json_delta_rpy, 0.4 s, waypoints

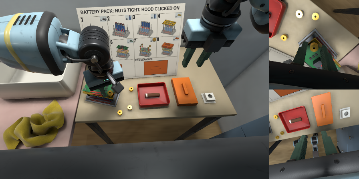R 447 -193 1021, 1 1 -100, 0 -100 -1, 35. L 433 78 894, 1 0 -100, -35 94 0, 32. Base. Head -3 58. Camera 182 -4 1298, 53 -3 -84, -5 -100 0

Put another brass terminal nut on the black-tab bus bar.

{"right": {"position": {"x": 0.1, "y": 0.2, "z": -0.1}}, "left": {"position": {"x": 0.0, "y": 0.0, "z": 5.5}, "grip": 0.27}, "base": {"forward": -0.1, "left": 0.1, "turn_left": 0.0}, "head": {"pan": 0.0, "tilt": -0.1}}
